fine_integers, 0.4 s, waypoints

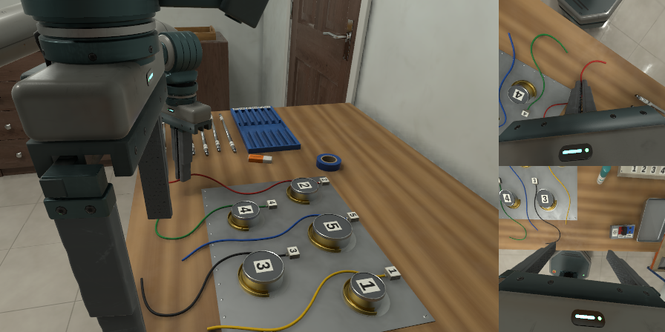R 568 -78 1021, 0 0 -100, 0 -100 0, 128. L 542 348 844, -5 -4 -100, -73 68 1, 4. Camera 638 -288 1228, 7 86 -50, 100 -8 1
56802,-7752,102080,31396,-7,-33,12800,54226,34797,84446,12270,-28188,302,360

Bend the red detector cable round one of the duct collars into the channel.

56844,-7746,102055,31405,-8,-20,12800,52087,35915,87783,8480,-27099,1366,539
